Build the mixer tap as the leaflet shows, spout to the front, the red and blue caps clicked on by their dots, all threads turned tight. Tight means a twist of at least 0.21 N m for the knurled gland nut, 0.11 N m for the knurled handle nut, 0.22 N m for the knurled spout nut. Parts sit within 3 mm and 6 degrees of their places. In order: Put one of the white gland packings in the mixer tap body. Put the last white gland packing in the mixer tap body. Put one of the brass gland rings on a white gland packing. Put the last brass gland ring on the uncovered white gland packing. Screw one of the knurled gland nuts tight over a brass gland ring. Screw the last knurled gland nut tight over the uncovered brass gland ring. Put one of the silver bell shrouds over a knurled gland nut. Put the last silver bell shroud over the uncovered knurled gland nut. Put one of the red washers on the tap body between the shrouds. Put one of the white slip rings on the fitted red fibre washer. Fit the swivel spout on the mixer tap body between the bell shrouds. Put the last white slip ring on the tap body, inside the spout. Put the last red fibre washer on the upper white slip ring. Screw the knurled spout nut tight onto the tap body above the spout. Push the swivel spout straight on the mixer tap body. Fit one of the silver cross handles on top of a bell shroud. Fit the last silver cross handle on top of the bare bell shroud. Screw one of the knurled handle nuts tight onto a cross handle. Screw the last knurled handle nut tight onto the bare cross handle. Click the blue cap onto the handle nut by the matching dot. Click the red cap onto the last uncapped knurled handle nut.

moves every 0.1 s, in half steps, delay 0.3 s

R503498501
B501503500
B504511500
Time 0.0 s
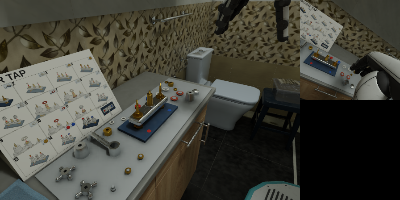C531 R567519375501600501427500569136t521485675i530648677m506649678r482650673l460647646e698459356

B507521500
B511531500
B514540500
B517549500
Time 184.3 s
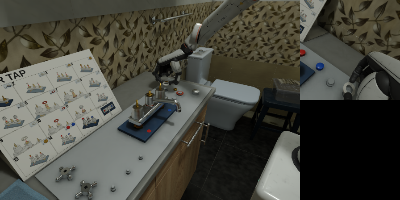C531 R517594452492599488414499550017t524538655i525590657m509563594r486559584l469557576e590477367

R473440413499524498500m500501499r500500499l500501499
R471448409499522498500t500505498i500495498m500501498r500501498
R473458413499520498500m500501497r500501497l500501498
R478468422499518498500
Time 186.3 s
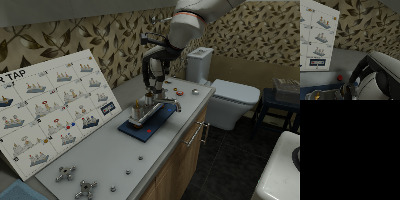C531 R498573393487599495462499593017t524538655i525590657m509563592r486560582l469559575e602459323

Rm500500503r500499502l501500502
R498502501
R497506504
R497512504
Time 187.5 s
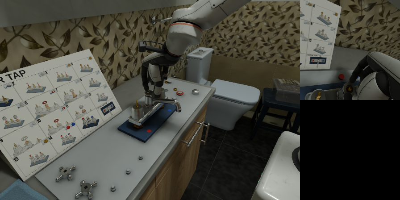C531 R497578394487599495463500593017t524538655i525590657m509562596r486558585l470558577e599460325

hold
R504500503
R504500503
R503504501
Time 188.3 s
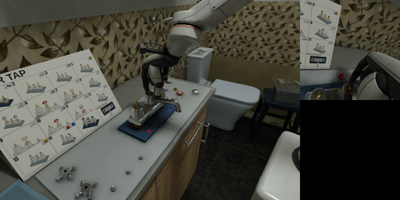C531 R497579394487599495463499593017t524538655i525590656m509562596r486558585l470558577e598460326

hold
Rt500503499i500498500
R502498499t500501500i500499500
Rt500499500i500501500
Rt500498500i500502500
Rt500497500i500503500
R503498501500498500500t499494500i499508500m500500504r500500503l500499502
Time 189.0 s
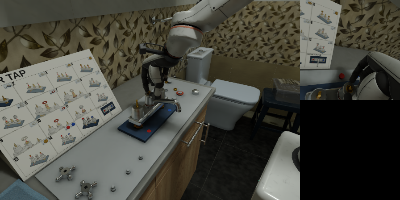C531 R497579394487599495463499593017t524538655i525590657m509562596r486558585l470558577e598460325

R504488503500488500500t496492505i498511503m500499506r500500504
R505478506500478500500t499495503i498509503m500500507r499501504l500499502
R512474519500478500500r500500503l500500502
R519474528498480501500m500500503r500500503l500500502
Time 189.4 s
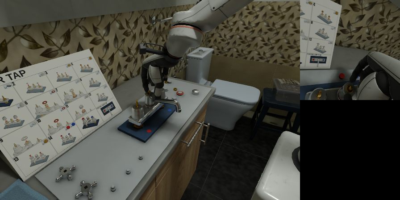C531 R497579394487599495462500593022t524535655i524594657m509562597r486558586l470557578e598460325

R523478535498480501500l500500502
R526486541501482502500r500499502l500500502
R529492543501484502500r500499502l501500502
R533496546500486500500
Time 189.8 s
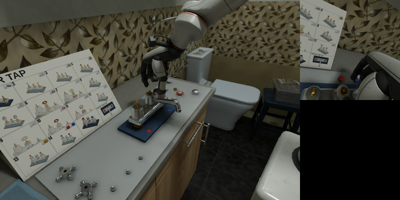C531 R500574398488599492447500585031t523530658i523603660m509562605r486558591l469556581e602459325

R532504544500486500500l501499501
R531514543500484500500l500499501
R532518544502484499500
R533522546503482501500
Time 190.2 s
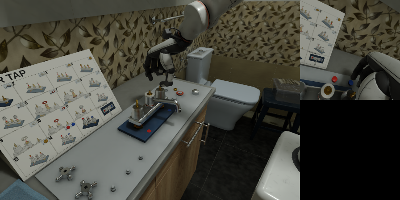C531 R506573408489599491437500578031t523530658i523603660m509562605r486558593l470556583e602460328

R535528547501482502500
R540534547501480502500
R543540552503478501500
R547546557502476499500
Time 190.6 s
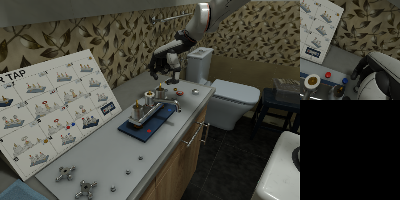C531 R513578418490599490427500569031t523530658i523603660m509562605r486557594l469555584e599461336

R550554558500484500500
R553556558
R549556551
R543554545
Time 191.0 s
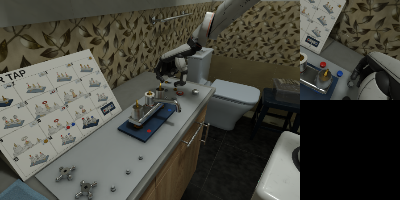C531 R520586428492599489418500557031t523530658i523603660m509562605r486557594l469555584e597464346

R536546535502500499500
R528536528
R520524517
R511512508
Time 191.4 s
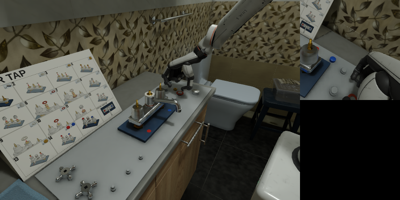C531 R532600441492599488416500555031t523530658i523603660m509562605r486557594l469555584e596472361

R505504502
hold
hold
hold
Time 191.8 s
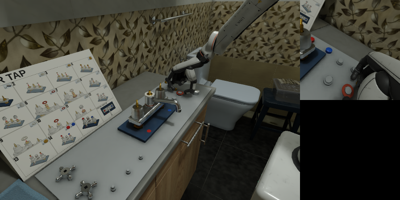C531 R535605445492599488416500555031t523530658i523603660m509562605r486557594l469555584e596474365

R500502496t501505497i501496497
R502506495
R502508495i501496497
R503506496t500502499i500496499
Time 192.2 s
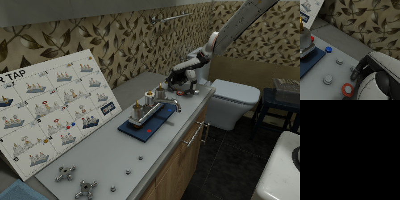C531 R535605445492599488416500555030t523531657i523602659m509562605r486557594l469555584e596474365

Ri501495500
Ri500495500
Rt501505500i501495500
Ri501495500
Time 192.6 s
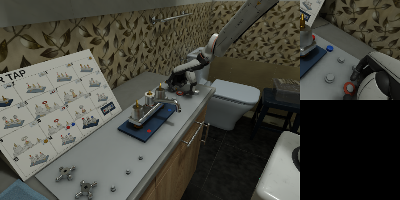C531 R536607444492599488416500555022t523535655i524596656m509562605r486557594l469555584e596474365

Ri501495500
Rt500500499i500499500
Ri500498499m500500499r500500499
Rt500503498i500497498m500500496r500500496l501501496
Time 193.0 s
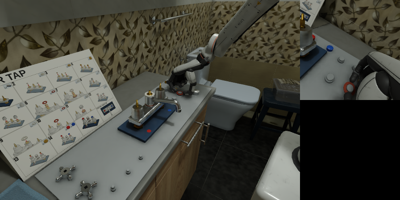C531 R536607444492599489416500555016t524539655i525591657m509562605r486557594l469555584e596474365

Rt500503499m500500495
Rt501505499i501495498m500500495r500500496l501501496
Ri501495499m500500495r500500496l501501497
R501492497m500500496r500500496l501501497
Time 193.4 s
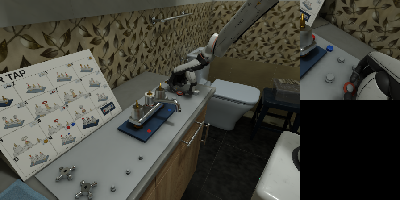C531 R536607444492599489416500555017t524538654i525591656m509562601r486557590l470556581e596474365

R501486497m500500496r500501496l500501497
R501478497t500504499m500500496r499501496l500501497
R501472497
R497460495m500501497r499501497l500501498
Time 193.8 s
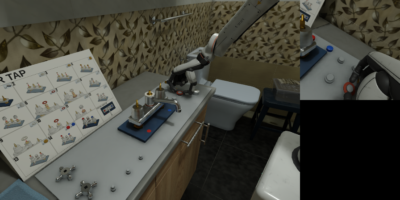C531 R536606444492599489416500555016t524539655i525591657m509562596r486558586l470557577e596473364

R492450488500498500500
R481438476500496500500
R474430462
R463428445500498500500r500502499
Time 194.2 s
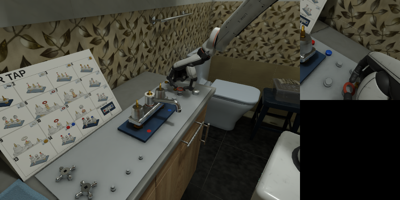C531 R535598443492599489416499554017t524538655i525590657m509563592r486559582l469559574e598470360

R456432433500496500500
R451440426
R449448423497496499500
R447458419
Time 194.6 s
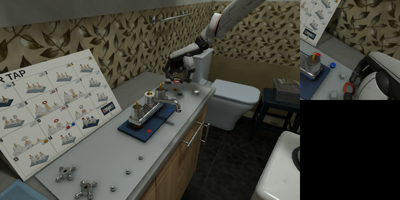C531 R527583432492599490415499553017t524538655i525590657m509563591r486560581l469559574e599464346

R444464417498496501500
R443470415498496501500
R441476416498496501500
R444488426
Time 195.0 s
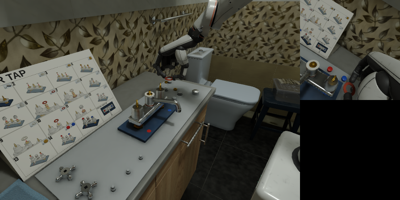C531 R517574417493599489414499551017t524538655i525590657m509563591r486560581l469559574e601461337

R448498434498496501500
R458506450
R467512463
R483512480498498501500
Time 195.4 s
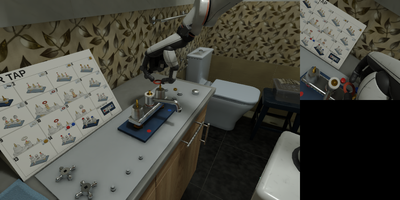C531 R503570398493599489413500549017t524538655i525590657m509563591r486560581l469559574e602460328

R493508490
R498502496
R499500498499500503500
hold
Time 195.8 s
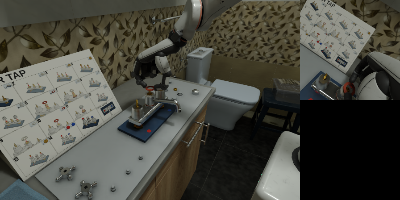C531 R498573393494599489412500548017t524538655i525590657m509563591r486560581l469559574e601460328

hold
hold
hold
R504498500
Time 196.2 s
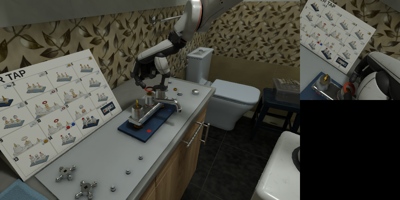C531 R497573393493599488412499548017t524538655i525590657m509563591r486560581l469559574e601460328

hold
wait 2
R500504504
R499508507
R500512504
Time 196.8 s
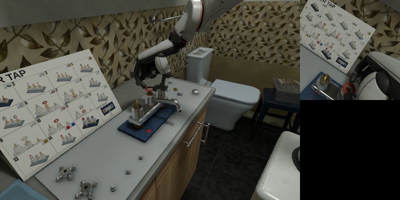C531 R497573393493599488412499548017t524538655i525590657m509563591r486560581l469559574e601460328

R501514502
R503516501
R503516501
R500510500
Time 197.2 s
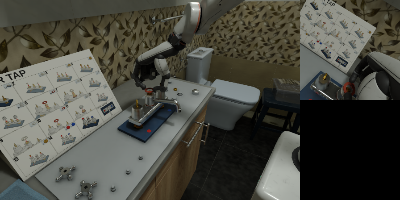C531 R497576394493599488412500548017t524538655i525590657m509563591r486560581l469559574e599460330

R500504500
R501500497
hold
R504500498
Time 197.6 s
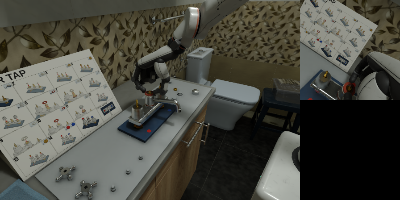C531 R497578394493599488412499548017t524538655i525590657m509563591r486560581l469559574e598461331

R504502500
hold
R503502501
hold
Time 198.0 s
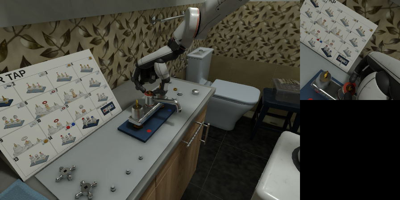C531 R497579394493599488412499548017t524538655i525590657m509563591r486560581l469559574e598461331

hold
hold
R502500499t500502500i500498499
Rt500501500i500499500
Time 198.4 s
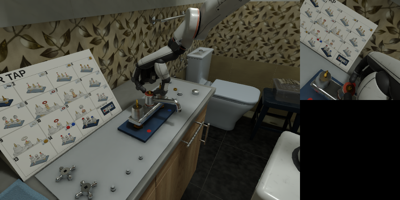C531 R497579394493599488412499548017t524538655i525590657m509563591r486560581l469559574e598461331

Rt500499500i500501500
Rt500498499i500502500
R502498499t500497500i500503500
Rt499496500i499506500m500500502r500499502l500499502
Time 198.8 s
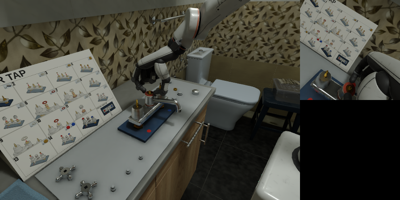C531 R497579394493599488412499548017t524538655i525590657m509563591r486560581l469559574e598461331

R502488499t498492504i498511501m500499507r500497504l501498505
R502480499502498499500t496492508i497512507m500500509r500496505l500499505
R501474497511494495500t497496505m500500509r500496505l501498507
R500474496518488491500t498499502m500500506r500498504
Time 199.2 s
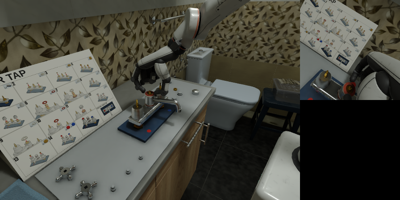C531 R497578394493599488412499548026t523532656i524597657m509562594r486559583l469558576e598461331

R497472495516488492500t500500501m500500504r500500503l501499504
R500478496511492495500t500500501r500500503
R501486497505496497500t501500500r500500502
Rm500500501r500501502
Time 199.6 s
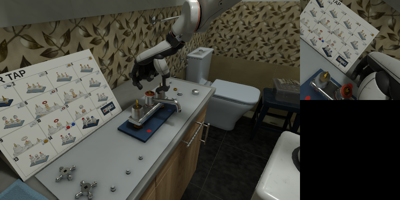C531 R497573394498600498409499541035t520528662i522605664m509562604r486555589l470556583e600460327

Rt501500500r500501502
Rr500501502
hold
Rt501496504i500505506m499500506r500501501
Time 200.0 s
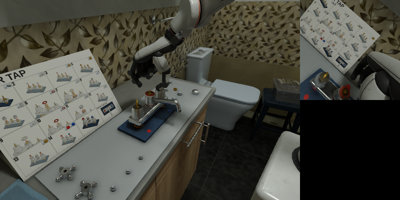C531 R497571393500600500408500540035t521528662i522605664m509562605r486556592l470556584e601460327

Rt503484511i503519513m498502529
Rt501471513i508533513m498532558
Rt492466508i510533506m500576562
Rt497476502i508517501m502573538
Rt503488500i505508499m502547512
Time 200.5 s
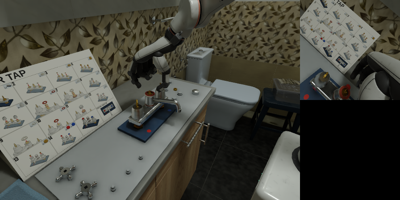C531 R497571393500600500408500540053t524517671i523620675m507562626r486557594l470556584e601460327

Rt504494499m501521500
hold
hold
R513502516t499503501i500498501m500498500
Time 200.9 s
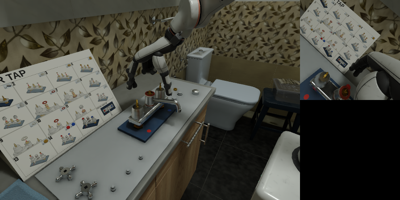C531 R497571393500600500408500540134t521487676i533646678m509639679r486557594l470556584e601460327

R524506533t499509502i500492501m500491500
R537512546t499511501i500488501m500488500
R548518554t500512501i500489500m500489500
R559524562502500499500i500490500m500488500
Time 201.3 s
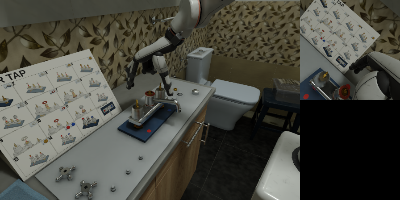C531 R498572396500600500408500540136t522486676i534647678m509647678r486557594l470556584e601460328

R565528565t500505500i500490500m500488500
R571528567t500501498i500489500m500488500
R571528567t500502498i500490500m500488500
R570528565t500508500i500490500m500488500
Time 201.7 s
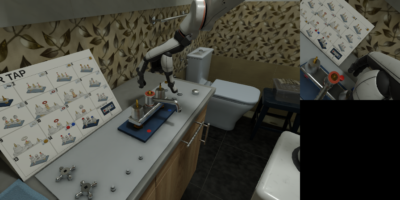C531 R507576406500600500408500539113t521499679i534633678m509633678r486557594l470556584e600460331

R571530564t500511500i500489500m500488500
R573530563t500511500i500489500m500488500
R574530561t500510500i500489500m500495500
R575532558502500499500t500510500i500494500m500496500
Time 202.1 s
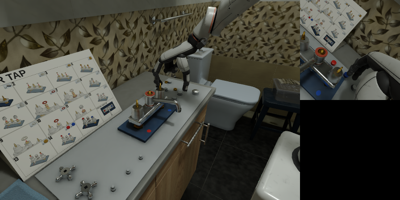C531 R524583423499600500408499539089t521506677i534617678m509615678r486557594l470556584e600462340

R574532556t500511500i500496500
R569530550t500511500
R565528543t500501499i500498499m500498499r500500499
R552524532t500501500i500500499m500499500r499500500
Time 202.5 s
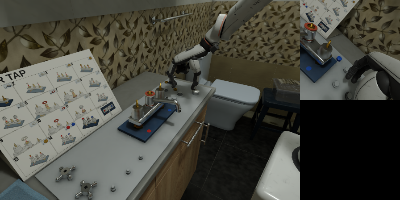C531 R540590436499600500408499539066t521519677i534606678m509606678r486557594l470556584e602465350

R541520519t500501500r499500500
R528512510t500506500i500499500m500498500r500500499l500500499
R515508503t500502500i500500501m500501500r501500500l500500501
R506502499t500501500m500501500
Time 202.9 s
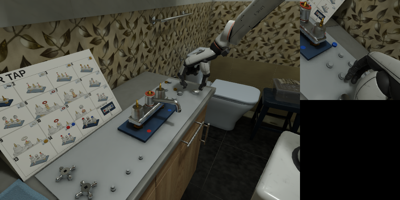C531 R553596445499600500408499539058t521524677i534604678m509604678r486557593l470556584e604468358

Ri500501500r500500501
hold
hold
hold
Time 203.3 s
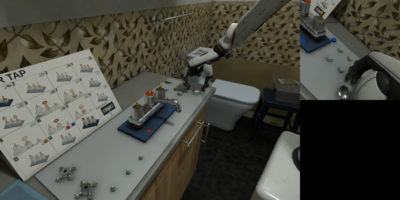C531 R556598446499600500408499539055t521528677i534604678m509605678r486557593l469556585e604469358

hold
R499498498
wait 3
R503506496t500505500i500496500m500495500
R504514495
R504518495t500505500i500496500m500495500
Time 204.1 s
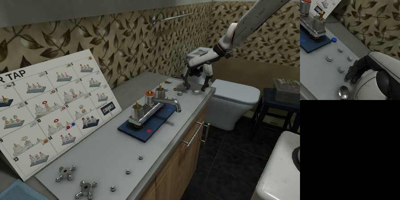C531 R555598446500600500408500539055t521528677i534604678m509605678r486557594l469556585e604469358

R501516497t500504500i500496500m500495500
R501512497t500504500i500496500m500495500
R501508497t500504500i500496500m500495500
Rt500505500i500496500m500495500
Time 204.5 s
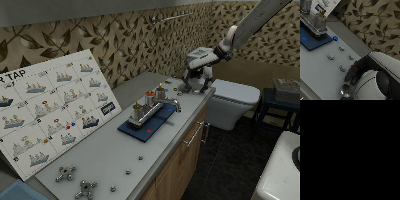C531 R556601445500600500408500539044t522534677i534599678m509598678r486557594l469556585e604470360

Rt500505500i500496500m500495500
Rt500505500i500496500m500495500
Rt499505500i500496500m500495500
R500500500t499501499i500495500m500500499
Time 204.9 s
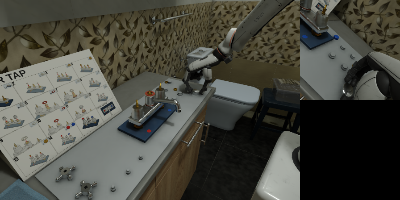C531 R556603445500600500408500539033t522538677i534594678m509591678r486557594l469556585e604470361

Ri500495500m500500499
Ri500499500
Rt500513498i499497499m500494499r500500498l501500498
R502498499t501522495i499493497m500490497r500500496l501500496
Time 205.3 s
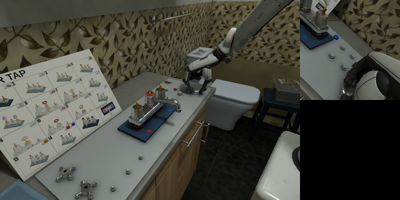C531 R556603445500600500408500539030t522539677i534589678m509591678r486557594l469556585e604470361

R501492497t501520495m500491497r500500496
R499484498t502520494i499491497m500490496r500500496l501501496
R494468492r500500496l501501496
R486456487t502520495m499489496r500500496
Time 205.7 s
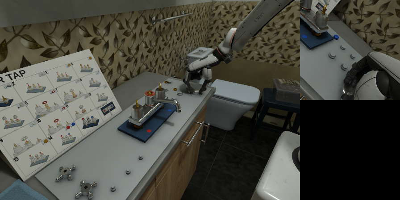C531 R556602445500600500408500539027t521541677i534589678m509590678r486557590l470556582e604470360

R474442475t502522494i498490497m499488495r500501496l500501497
R461438468t503524493i498489497m499487495r500501496l500501497
R449438461t503527491i498487496m500486494r500501496l500501497
R441440456r499501497l500501497
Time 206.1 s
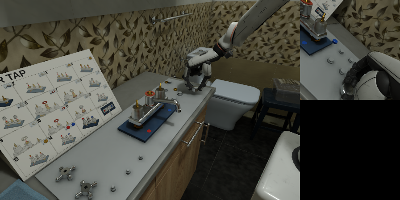C531 R553593443499600501408499539026t521542676i534589678m508589678r486557585l470557577e604466354

R439446452t503527492r499501498l500501497
R436450450r499502498
R435454448
R434454446
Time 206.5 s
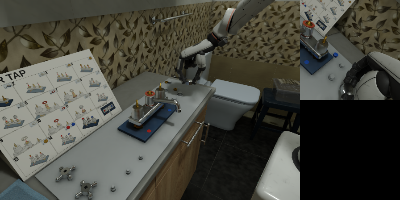C531 R541581434500600501408500540026t521542676i534589678m509589678r486558581l469559573e603462342

R435458444r500502499
R434462442498498501500
R436466441498488501500
R437470438499478503500
